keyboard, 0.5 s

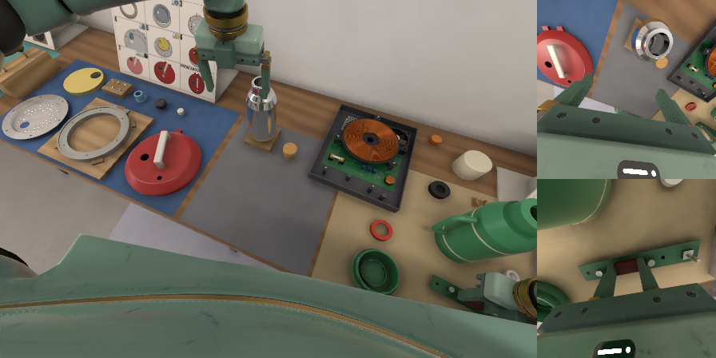R 449 559 -1, 0 100 -1, 87 -1 -50, 37. L -67 334 399, 0 100 0, 98 0 -18, 110. Base. Camera 585, 0 88 47, 100 0 0

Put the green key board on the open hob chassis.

R> a63 r36 w45 k5 q1 j3 x37
